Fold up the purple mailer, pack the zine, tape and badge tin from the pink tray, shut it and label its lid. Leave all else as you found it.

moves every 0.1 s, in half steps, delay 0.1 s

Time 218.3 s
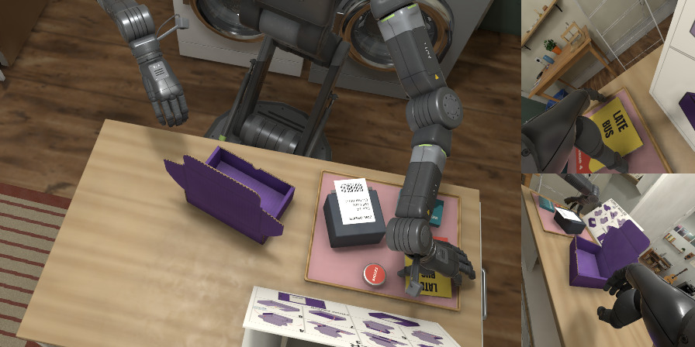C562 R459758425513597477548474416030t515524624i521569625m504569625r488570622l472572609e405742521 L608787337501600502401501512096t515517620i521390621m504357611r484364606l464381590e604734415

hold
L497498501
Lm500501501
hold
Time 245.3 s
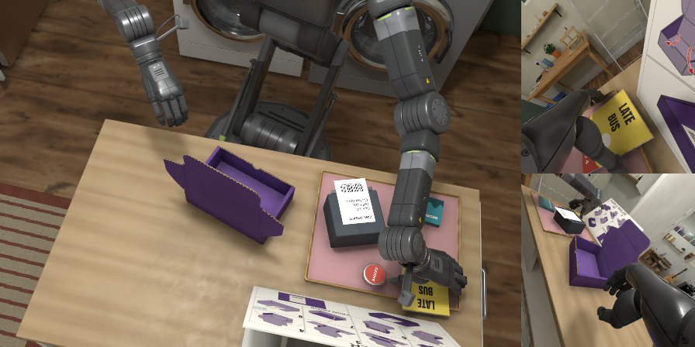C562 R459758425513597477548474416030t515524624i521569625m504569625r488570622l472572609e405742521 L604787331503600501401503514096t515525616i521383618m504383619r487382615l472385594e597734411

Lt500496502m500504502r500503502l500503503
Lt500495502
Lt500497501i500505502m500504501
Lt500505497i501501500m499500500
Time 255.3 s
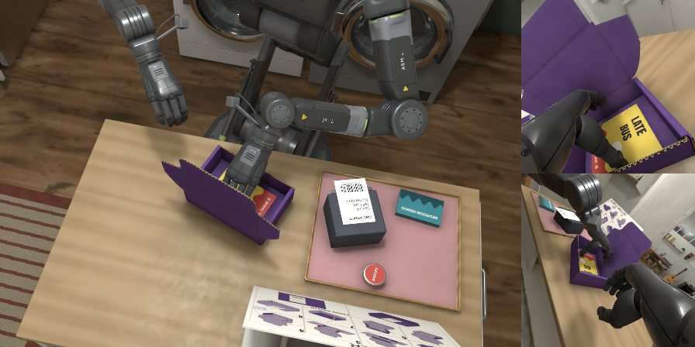C562 R459758425513597477548474416030t515524624i521569625m504569625r488570622l472572609e405742521 L495775387488598487550517585096t516517621i521392623m504389623r487393621l473400604e590748419

L500458500
Lt499499500m500501500l500498499
Lt499498501m500504502r500499500l499495497
Lt499497501l499495497
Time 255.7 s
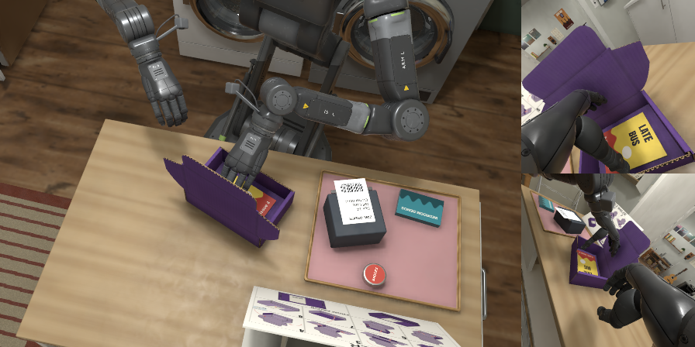C562 R458758425513597477548474416030t515524624i521569625m504569625r488570622l472572609e405742521 L494765387489598487550517585096t516518621i521392623m504388623r487393621l473399604e589744415

Lt500497501
hold
L502500501
Lt500499500
L503500499
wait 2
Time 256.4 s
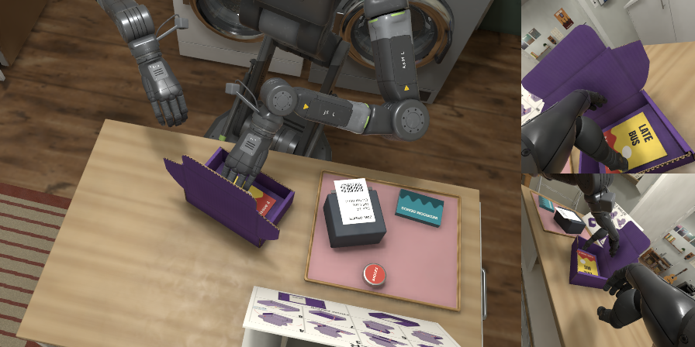C562 R458758425513597477548474416030t515524624i521569625m504569625r488570622l472572609e405742521 L494766386489598487550517585096t515514622i521392623m504392625r487392621l472396602e589744416

hold
L539484507500498500500t500496502i500505502m500505501r500506500l500504503
L577474511501496498500t500491503
L604476508502494497500t500492502m500505501r500505500
L610486502505494496500t500498501i500503501m500505500r500504500l500499499
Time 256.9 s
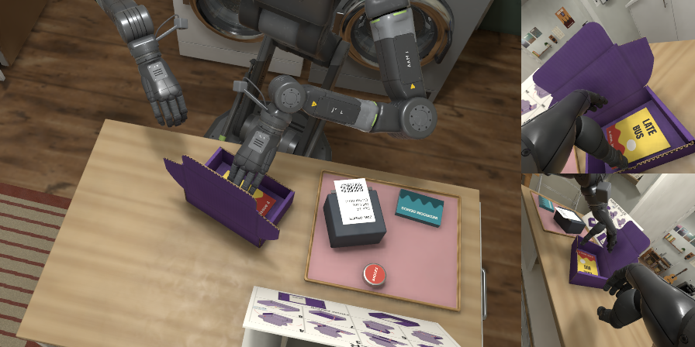C562 R458758425513597477548474416030t515524624i521569625m504569625r488570622l472572609e405742521 L501763387489599487549517585096t515510624i521396625m504396625r487397621l472399604e596742416

L613494497505494496500t500498500i500505500l500498499
L613496495505494496500i500502500m500499499l500499500
L612496496503492495500t500490501i500502500m500500501l500502502e609420539
L612496496503492495500t499500500m500502500l500498499
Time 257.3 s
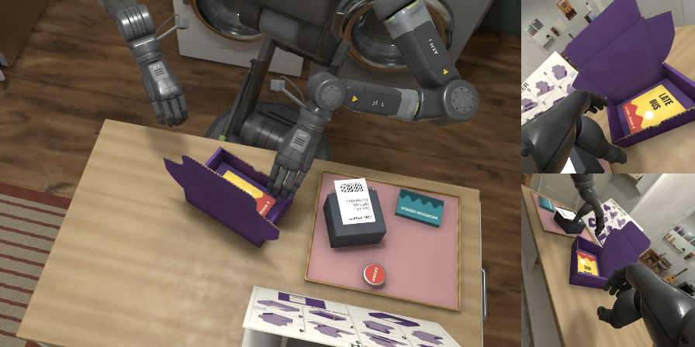C562 R459758425513597477548474416030t515524624i521569625m504569625r488570622l472572609e405742521 L524762387492599489546513588090t515505625i521401626m504400625r487401621l472398604e617733422

L613498495503492495500t500496501i500504501l500501500
L611498494504494498500t500504500i500501500l500502501
L611498494504494498500t500503499
L611498494503494495500t500503499
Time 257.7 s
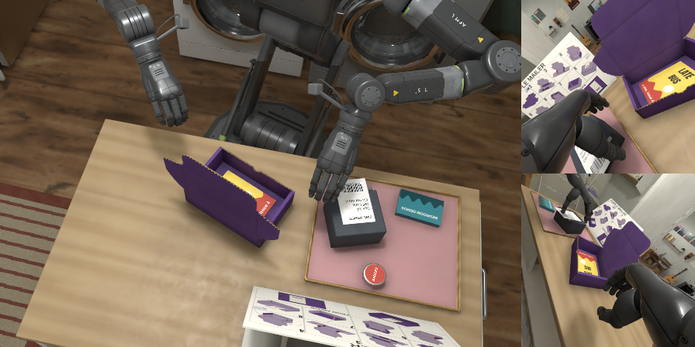C562 R459758425513597477548474416030t515524624i521569625m504569625r488570622l472572609e405742521 L547762386495599491542510590084t515502625i521403626m504401625r487401621l472400604e637710432

L611498494503492495500
L609498492505492496500
L611498494505492496500
L610498495503492495500
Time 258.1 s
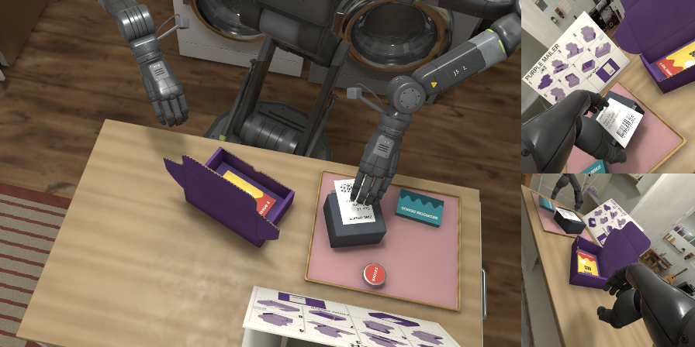C562 R459758425513597477548474416030t515524624i521569625m504569625r488570622l472572609e405742521 L570762385498600494537507593088t515505624i521402626m504402625r487401621l472401605e643679443

L611498494503492495500
L611498494503494495500
L609498492502494497500
L604498493502494497500
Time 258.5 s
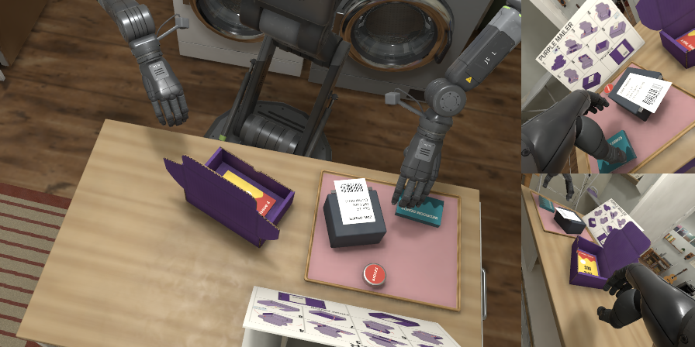C562 R459758425513597477548474416030t515524624i521569625m504569625r488570622l472572609e405742521 L593762384501600496533503594088t515505624i521402626m504402625r487401621l472401605e641662451

L567498495
L526498498
L497498501501500498500
hold
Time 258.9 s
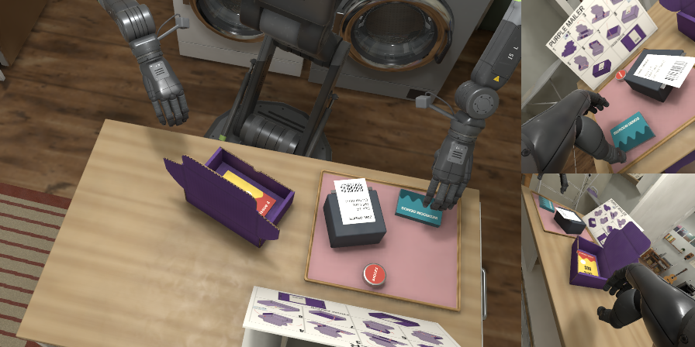C562 R459758425512597477548474416030t515524624i521569625m504569625r488570622l472572609e405742521 L608762383502600497530502595088t515505624i521402626m504402625r487401621l472401605e640657454

hold
hold
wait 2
L496500499
hold
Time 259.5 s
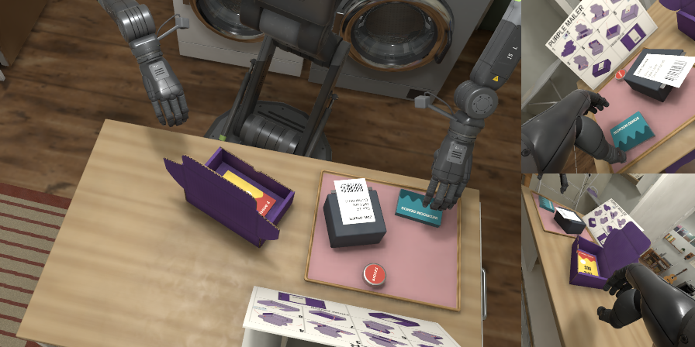C562 R459758425512597477548474416030t515524624i521569625m504569625r488570622l472572609e405742521 L608762383503600498530501595088t515505624i521402626m504402625r487401621l472401605e639657454

L496498499
hold
hold
hold
L505524496
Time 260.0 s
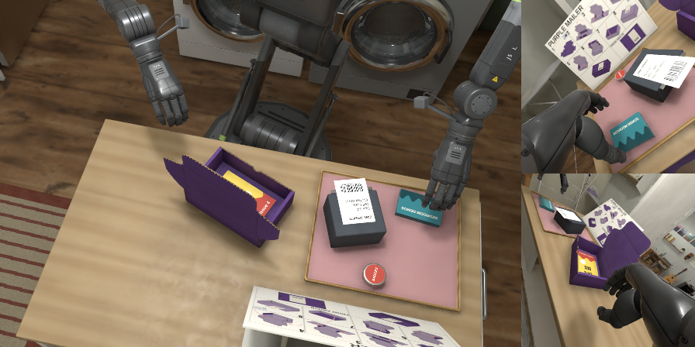C562 R459758425512597477548474416030t515524624i521569625m504569625r488570622l472572609e405742521 L607762383503600498530501595088t515505624i521402626m504402625r487401621l472401605e639657454

L511552491
L511570491
L506568495
L501568498
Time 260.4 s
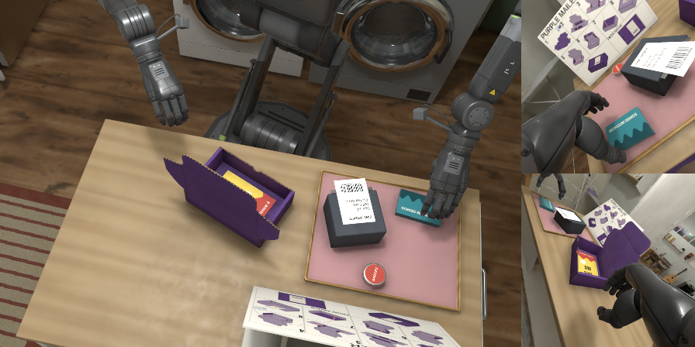C562 R459758425513597477548474416030t515524624i521569625m504569625r488570622l472572609e405742521 L609772382503600498530501595088t515505624i521402626m504402625r487401621l472401605e643666452

L498564499
L497552501
L497536501
L498526499
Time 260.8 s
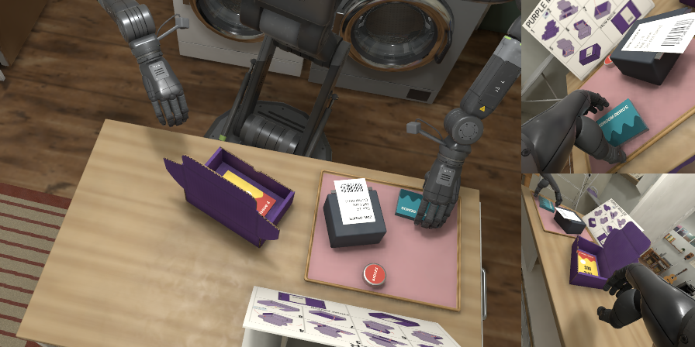C562 R459758425513597477548474416030t515524624i521569625m504569625r488570622l472572609e405742521 L609785382503600498530501595088t515505624i521402626m504402625r487401621l472401605e646679450

L497524501
L497516501
hold
hold
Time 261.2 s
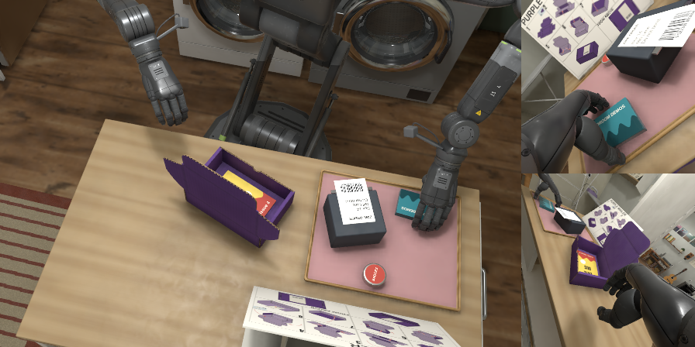C562 R458758425513597477548474416030t515524624i521569625m504569625r488570622l472572609e405742521 L609787381503600498530501595089t513506624i521402626m504402625r487401621l472401605e646682448

Lt503498501
Lt504498501
Lt503494501i500504500m500505500r500505500l500501501
Lt503495500
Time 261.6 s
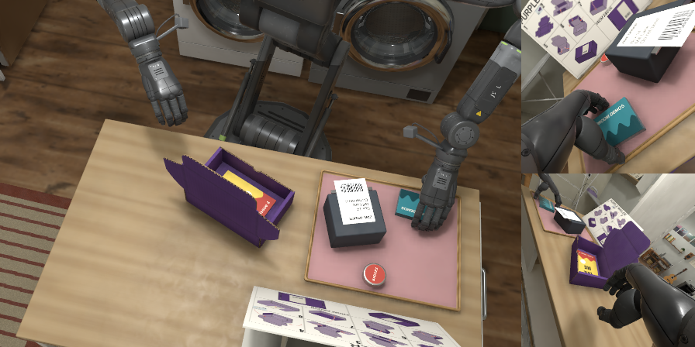C562 R458758425513597477548474416030t515524624i521569625m504569625r488570622l472572609e405742521 L609787382503600499531500595088t513505624i521402626m504402625r487401621l472401605e646681448

Li500504500m500505500r500505500l500503501
Lt503494500i500504500m500505500r500505500l500505502
Lt502492501m500505500r500505500l500505502
Li500504500m500505500r500505500l500506501
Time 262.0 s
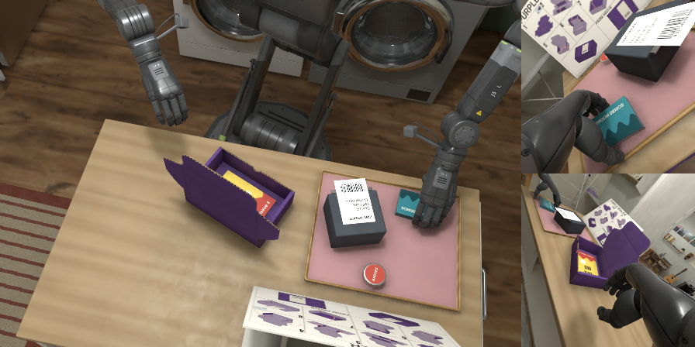C562 R459758426513596477548474416030t515524624i521569625m504569625r488570622l472572609e405742521 L609787382504600500530499595080t513503624i521408626m504409625r487409621l473409608e646681448

Lt502492501i500503500m500505500r500505500l499505501
Li500504500m500505500r500505500l499503500
Li500503500m500505500r500505500l499499499
Li500504500m500505500r500505500l499497498
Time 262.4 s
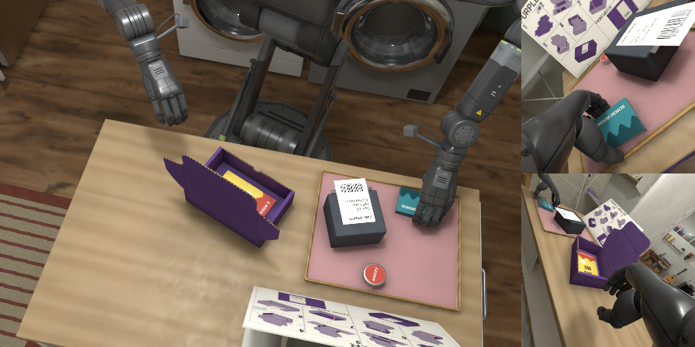C562 R459758426513596477548474416030t515524624i521569625m504569625r488570622l472572609e405742521 L609787383504600500530499595074t512502624i521413626m504415625r488415621l473418611e646681448

Li500504500m500505500r500505500l499496498
Li500504500m500505500r500505500l499494498
Lt503497501i500504500m500505500r500505500l499492498
Li500504500m500499500r500501500
